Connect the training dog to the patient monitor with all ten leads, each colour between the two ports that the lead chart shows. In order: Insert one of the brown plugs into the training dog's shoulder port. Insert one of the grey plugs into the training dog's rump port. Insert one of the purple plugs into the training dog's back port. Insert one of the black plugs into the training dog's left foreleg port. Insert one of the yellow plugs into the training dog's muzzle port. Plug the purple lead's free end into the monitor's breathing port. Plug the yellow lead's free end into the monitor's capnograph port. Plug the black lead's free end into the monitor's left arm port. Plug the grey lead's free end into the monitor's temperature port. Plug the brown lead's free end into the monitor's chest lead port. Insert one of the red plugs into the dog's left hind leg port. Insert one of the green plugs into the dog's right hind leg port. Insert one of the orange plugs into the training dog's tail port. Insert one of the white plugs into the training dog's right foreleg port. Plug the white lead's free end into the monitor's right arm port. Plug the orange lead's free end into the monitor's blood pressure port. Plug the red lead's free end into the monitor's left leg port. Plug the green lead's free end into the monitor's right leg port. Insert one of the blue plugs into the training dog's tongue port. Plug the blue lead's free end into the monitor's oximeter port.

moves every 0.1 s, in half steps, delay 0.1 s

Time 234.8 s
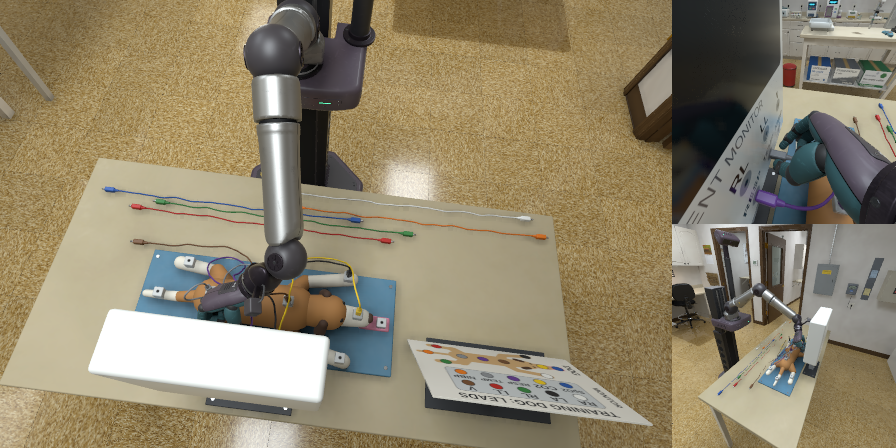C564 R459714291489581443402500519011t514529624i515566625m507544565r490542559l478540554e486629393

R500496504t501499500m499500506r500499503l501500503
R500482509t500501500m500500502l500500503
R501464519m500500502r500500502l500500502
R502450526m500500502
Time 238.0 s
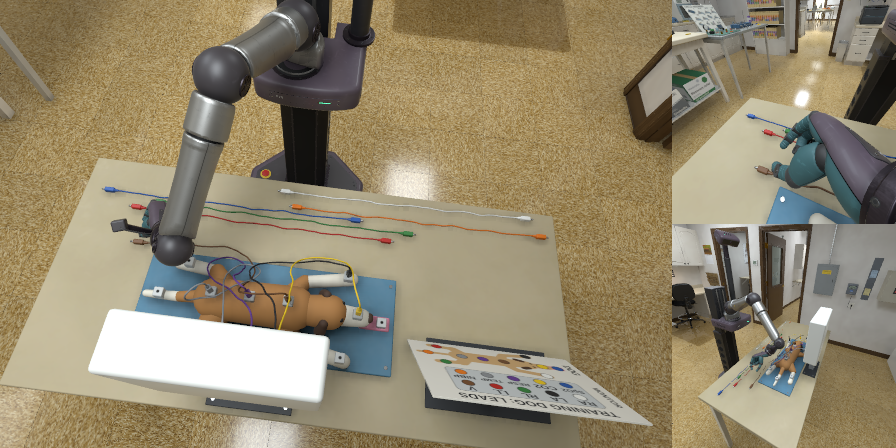C564 R399743362439579505507499600012t515528624i515566625m506543574r490540566l479540559e460646391

R476598503e480590482
R485562503
hold
hold
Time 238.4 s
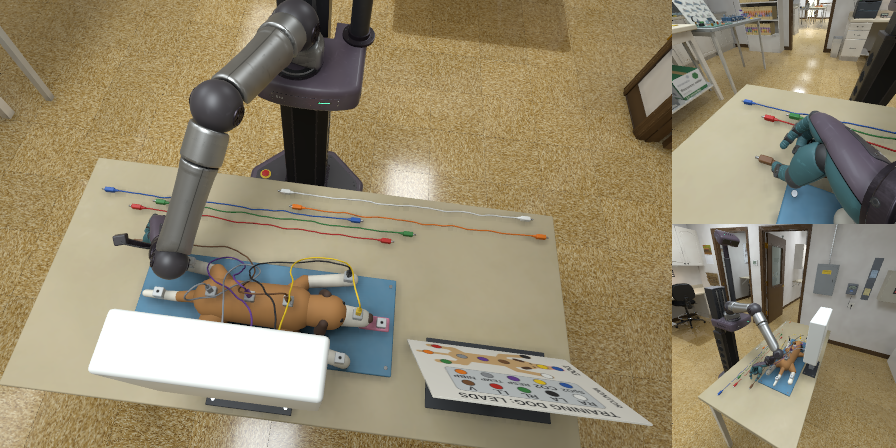C564 R396755362439579506509500600012t515528624i515566625m506543574r490540566l479540559e458658388

hold
R502500501500500500500
hold
hold
R492512502
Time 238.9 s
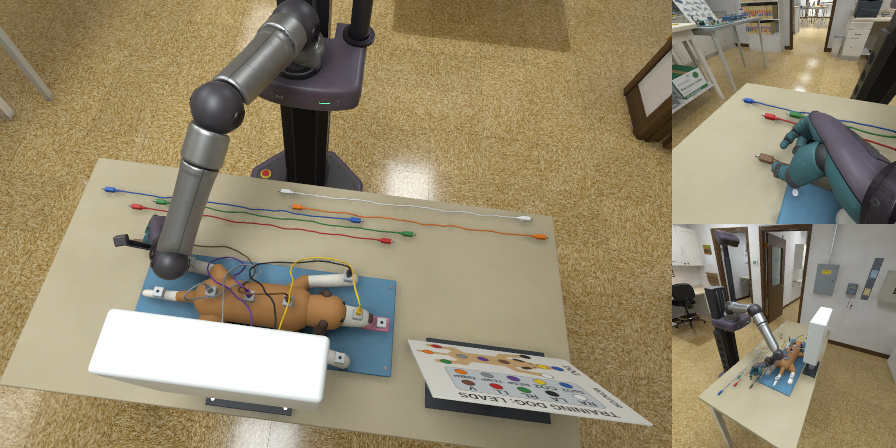C564 R396756362439579505509500600012t515528624i515566625m506543574r490540566l479540559e458658388

R482526504
R477534505
R477532504
R479526504
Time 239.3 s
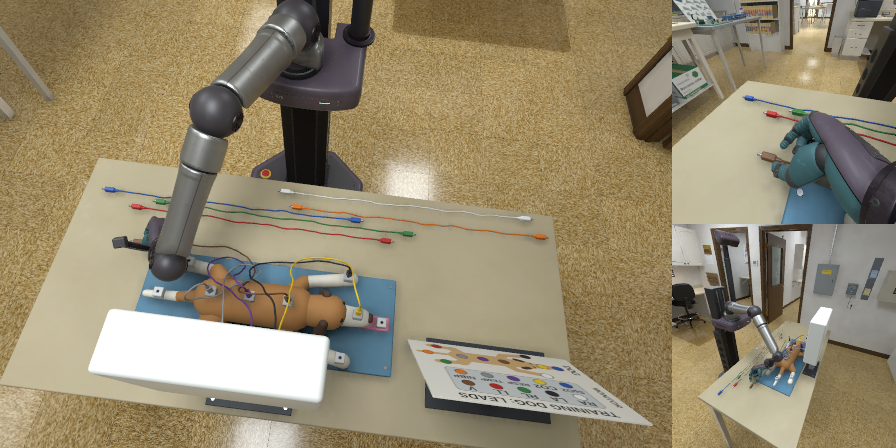C564 R393760362439579506509500600012t515528624i515566625m506543574r490540566l479540559e456663388

R482524504
R486516504
hold
hold
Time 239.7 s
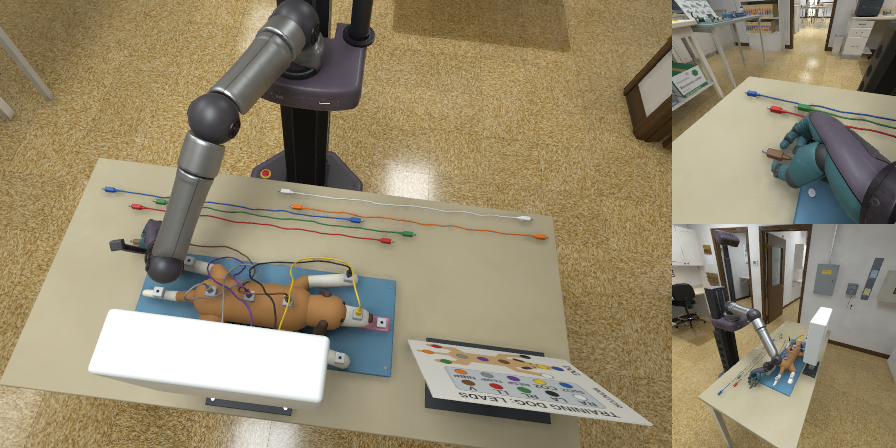C564 R390763362439579506509500600011t515528624i515566625m506543574r490540566l479540559e454667389

hold
R499504502t499503500i500496500
hold
Rt500504500i501496500
Rt499504500i500495500
